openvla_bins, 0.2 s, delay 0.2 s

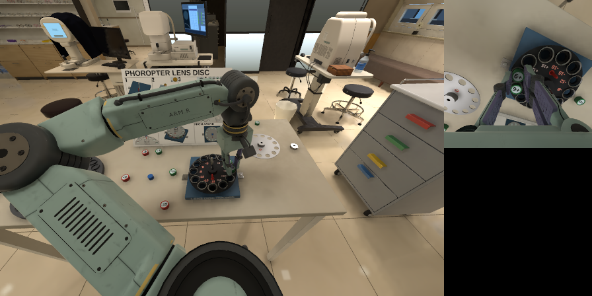R 33 57 484, 0 73 69, -90 29 -31, 22. Base. Camera 434, 0 -72 -69

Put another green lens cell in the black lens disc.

128 128 128 128 129 127 26 128 128 128
